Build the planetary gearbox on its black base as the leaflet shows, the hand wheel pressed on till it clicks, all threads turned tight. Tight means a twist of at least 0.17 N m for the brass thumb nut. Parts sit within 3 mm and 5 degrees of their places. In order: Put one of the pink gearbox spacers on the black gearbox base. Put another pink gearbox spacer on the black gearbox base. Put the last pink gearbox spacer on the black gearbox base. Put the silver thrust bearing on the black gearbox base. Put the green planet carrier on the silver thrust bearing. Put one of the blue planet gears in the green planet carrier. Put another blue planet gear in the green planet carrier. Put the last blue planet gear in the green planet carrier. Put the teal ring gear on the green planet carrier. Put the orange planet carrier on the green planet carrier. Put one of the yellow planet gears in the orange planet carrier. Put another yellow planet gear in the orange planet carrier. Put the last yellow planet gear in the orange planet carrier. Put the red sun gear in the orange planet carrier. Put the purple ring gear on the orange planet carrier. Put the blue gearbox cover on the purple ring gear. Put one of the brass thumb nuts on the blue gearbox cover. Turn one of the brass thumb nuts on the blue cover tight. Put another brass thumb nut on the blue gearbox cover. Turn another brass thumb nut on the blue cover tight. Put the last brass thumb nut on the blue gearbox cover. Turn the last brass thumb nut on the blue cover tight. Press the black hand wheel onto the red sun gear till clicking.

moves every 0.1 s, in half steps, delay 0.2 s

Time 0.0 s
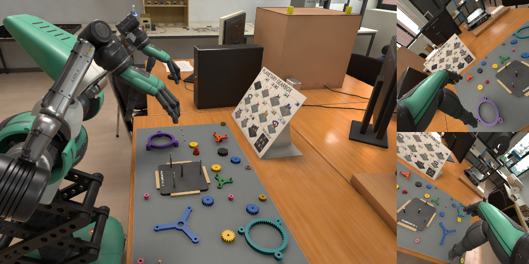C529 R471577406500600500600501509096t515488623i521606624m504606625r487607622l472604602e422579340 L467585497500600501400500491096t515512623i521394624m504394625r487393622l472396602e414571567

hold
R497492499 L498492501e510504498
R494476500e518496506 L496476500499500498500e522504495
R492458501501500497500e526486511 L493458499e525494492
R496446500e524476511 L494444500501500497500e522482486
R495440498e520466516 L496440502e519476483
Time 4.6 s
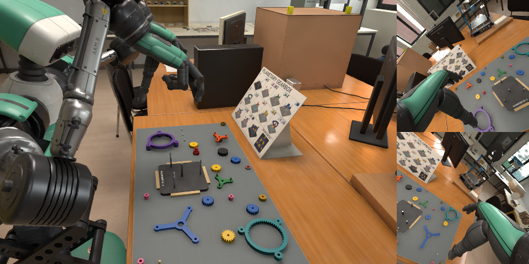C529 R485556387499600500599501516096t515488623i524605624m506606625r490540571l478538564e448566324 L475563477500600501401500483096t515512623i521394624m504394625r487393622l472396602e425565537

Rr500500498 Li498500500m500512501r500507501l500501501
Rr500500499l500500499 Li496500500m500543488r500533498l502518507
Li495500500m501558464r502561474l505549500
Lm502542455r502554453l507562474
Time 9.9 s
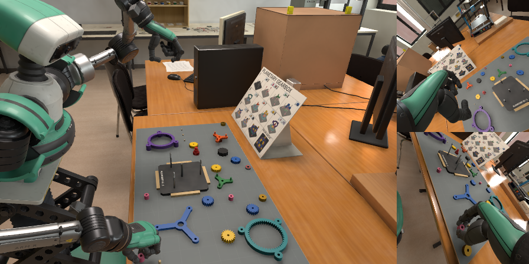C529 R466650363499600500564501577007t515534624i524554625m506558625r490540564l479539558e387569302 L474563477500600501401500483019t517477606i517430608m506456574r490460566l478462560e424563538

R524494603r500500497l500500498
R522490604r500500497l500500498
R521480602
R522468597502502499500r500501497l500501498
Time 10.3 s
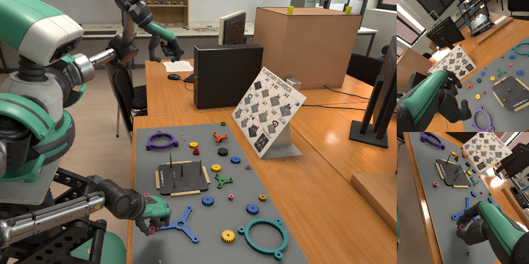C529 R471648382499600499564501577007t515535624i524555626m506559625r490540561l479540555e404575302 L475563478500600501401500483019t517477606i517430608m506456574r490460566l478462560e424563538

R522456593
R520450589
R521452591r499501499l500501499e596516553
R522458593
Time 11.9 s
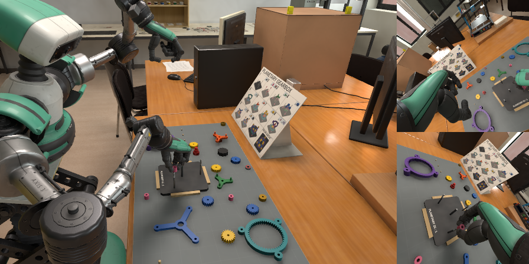C529 R482635431499600500565500576007t515535624i524555626m506559625r490542556l478541551e452590328 L475563478500600501401500483019t517477606i517430608m506456574r490460566l478462560e424563538

R497510499
hold
R500504500
hold
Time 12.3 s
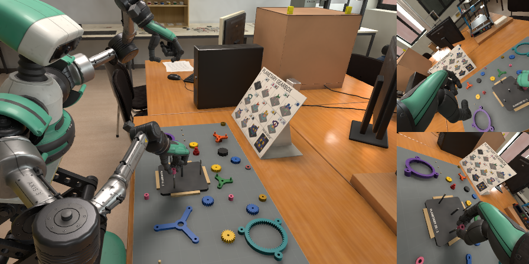C529 R481637430501600504565496576006t515535624i524555626m506558625r490542556l478541551e449591326 L475563478500600501401500483019t517477606i517430608m506456574r490460566l478462560e424563538

hold
hold
R501518502
R501538502
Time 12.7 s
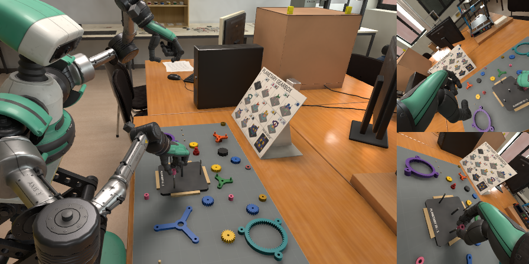C529 R481637430501600504565496576007t515535624i524555626m506558625r490542556l478541551e449591326 L475563478500600501401500483019t517477606i517430608m506456574r490460566l478462560e424563538

R500552500501500502500
R500556500e497518503
R500552500e499514503
R500540500
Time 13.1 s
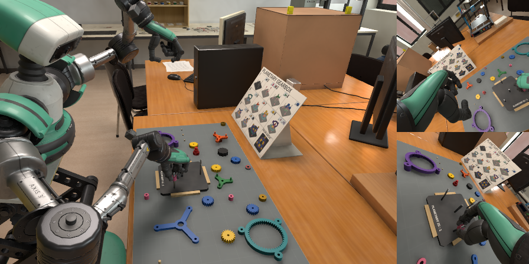C529 R481646430500600504565497576007t515535624i524555626m506558625r490542556l478541551e449594326 L475563478500600501401500483019t517477606i517430608m506456574r490460566l478462560e424563538

R498522501
R497508499
R500500500
hold
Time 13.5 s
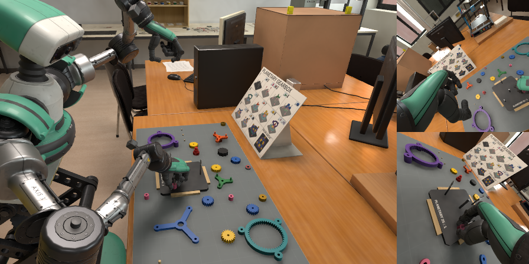C529 R481653430500600504564497576007t515535624i524555626m506558625r490542556l478541551e449597327 L475563478500600501401500483019t517477606i517430608m506456574r490460566l478462560e424564538

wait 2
Rt500505499i499497499m500497499
R500498500t501500500i500499500m500499500
Rt500499500i500501500m500501500
R500494500t500499500i500502500m500502500
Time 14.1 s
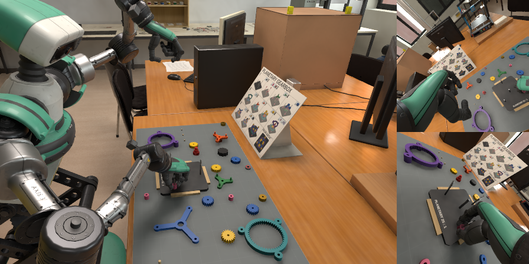C529 R481653430500600504565497576007t515535624i524555626m506558625r490542556l478541551e449597327 L475563478500600501401500483019t517477606i517430608m506456574r490460566l478462560e424563538

R499482498t500499500i500503500m500503500
R499462498t500498500i500503500m500503500
R498434501t500492500i500512500m500508500r500500503l500499503
R496412500500498500500t500486500i500516500m500513500r500499504
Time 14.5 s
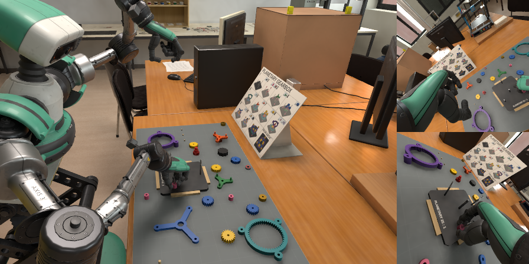C529 R481651430500600504565496576011t515533624i524557626m506561625r490542556l478541551e449596326 L475563478500600501401500483019t517477606i517430608m506456574r490460566l478462560e424564538

R478420490498486501500t500490500m500510500r500498507l501498506
R457440479497470499500
R437468470496456500500r500500504l500500503
R424490465496448500500r500500502l500500502
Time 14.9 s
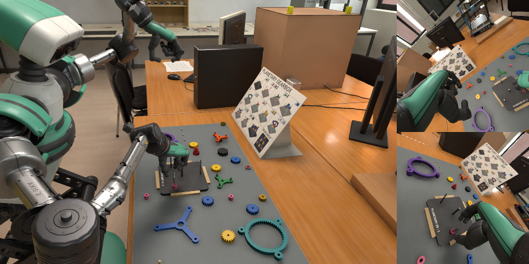C529 R480636430500600504562497579036t515521624i524572626m506573625r490541560l478540555e449591325 L475563478500600501401500483019t517477606i517430608m506456574r490460566l478462560e424563538

R425508467496446500500r500500502e459484465
R436524473496452502500
R460554482496470502500r500500501l501500501
R479582491498486501500r500500501
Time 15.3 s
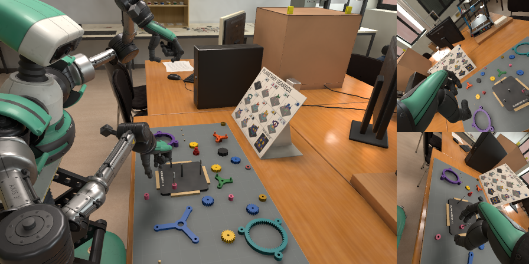C529 R465633423500600501531499595039t515520624i524574626m506574625r490540565l478539558e441587317 L475563477500600501401500483019t517477606i517430608m506456574r490460566l478462560e424563538

R492576497
R497552499
R499526498
hold
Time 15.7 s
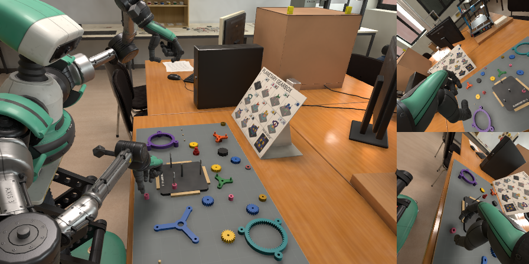C529 R460646420500600500517500599039t515520624i524574626m506574625r490540566l479539559e438590315 L475563478500600501401500483019t517477606i517430608m506456574r490460566l478462560e424563538

hold
hold
R500512500t500505500i500493499m500495500
R500524500498502501500
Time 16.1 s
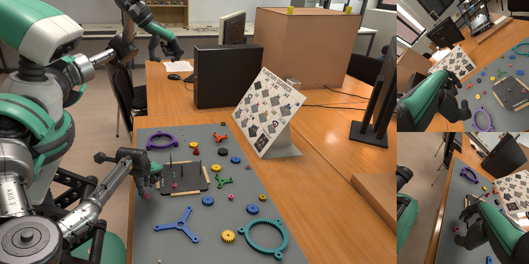C529 R459649420500600500517500599039t515520624i524574626m506574625r490540566l479539559e437591315 L475563478500600501401500483019t517477606i517430608m506456574r490460566l478462560e424563538

R500528500t500505500i500494500m500495500
R500524500t500504500i500496500m500495500
R500514500t500504500i500495500m500495500
Rt500504500i500495500m500495500
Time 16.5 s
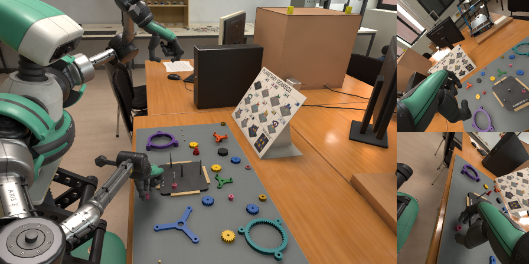C529 R460653420499600499518501598028t515525624i524567625m506569625r490540566l479539559e438593316 L475563478500600501401500483019t517477606i517430608m506456574r490460566l478462560e424563538

Rt500504500i500495500m500495500
Rt500504500i500495500m500495500
Rt500504500i500495500m500495500
Rt500505500i500495500m500495500
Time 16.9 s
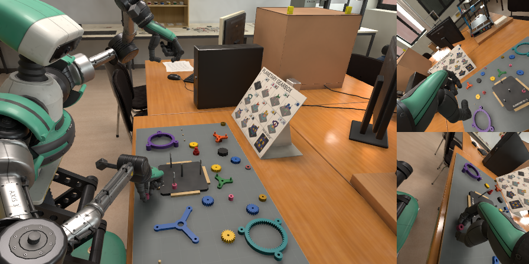C529 R460655420499600499518501598018t515529624i524562625m506563625r490540566l479539559e438593316 L475563478500600501401500483019t517477606i517430608m506456574r490460566l478462560e424563538

Rt500505500i500494500m500495500
Rt500501499i500498499m500499499
Rt501506498i499497498m500498498r500500499
R500498500t501511497i498496498m500496498r500500497l500500498
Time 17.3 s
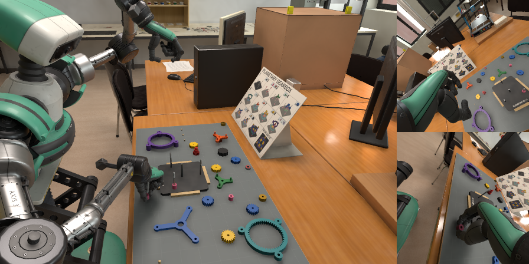C529 R460655420499600499518501598010t515532625i524557626m506557626r490540566l479539559e438593316 L475563478500600501401500483019t517477606i517430608m506456574r490460566l478462560e424563538

R500484500t502513496i498495498m500495498
R501466502t501508498i499497499m500496499r500500497l501500497
R504444509i499496499r500500497
R507426521500502500500m499496498r500500497l501501498e523478512
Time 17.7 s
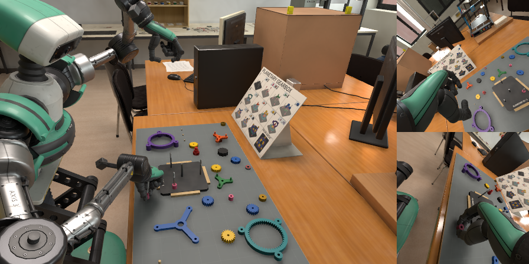C529 R460654420499600499518501598008t515534624i524556625m507557625r490540564l479539558e438593316 L475563478500600501401500483019t517477606i517430608m506456574r490460566l478462560e424563538

R514418539r500500497l500500498e542478528
R523424555500504500500
R533448573500510500500i499495498r500501497l500500498
R537472587500514500500t501508497l500501498 L500500500
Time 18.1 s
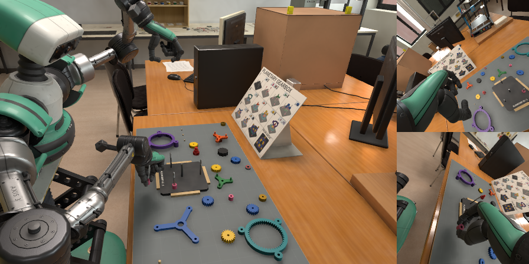C529 R461640424500600499519501598008t515534624i524557626m506557625r490540560l479540555e442589319 L475563477500600501401500483019t517477606i517430608m506456574r490460566l478462560e424563538

R540490594500514500500t502509497m500496498r500501498l500501498
R540496594502512499500t502510497i499495498m500495498r500501498
R537500588502512499500i499494498l500501499e547504585
R533502577502510499500r499501499l500501499e536500576
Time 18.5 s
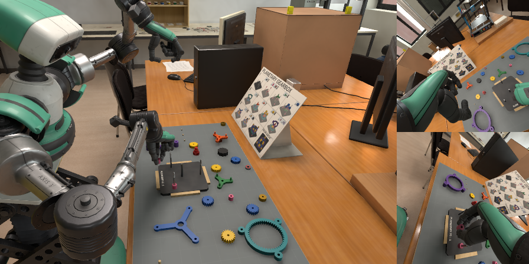C529 R469633441499600498527502596007t514534624i524556625m506557625r490541558l479540552e457590335 L475563477500600501401500483019t517477606i517430608m506456574r490460566l478462560e424563538

R523508555501508497500t502510497r499501499
R513512531
R507508512
hold
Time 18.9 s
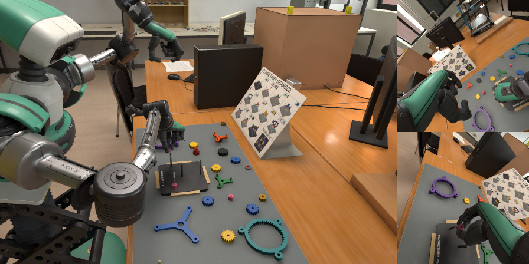C529 R476633457499600499534501594007t515534624i524556625m506557625r490542556l478541551e465591351 L475563478500600501401500483019t517477606i517430608m506456574r490460566l478462560e424564538

R500502500
hold
hold
hold
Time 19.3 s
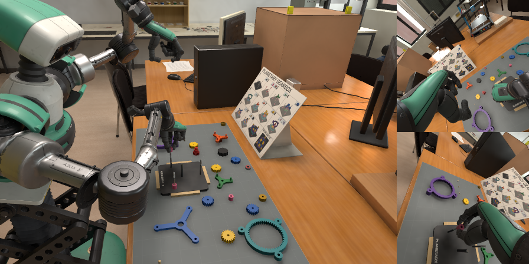C529 R477634459500600499534501594007t515534624i524556625m506556625r490542556l478541551e465591352 L475563477500600501401500483019t517477606i517430608m506456574r490460566l478462560e424564538

R499504498505500502500
R501508497510500502500
R501512497
R499510498503500501500
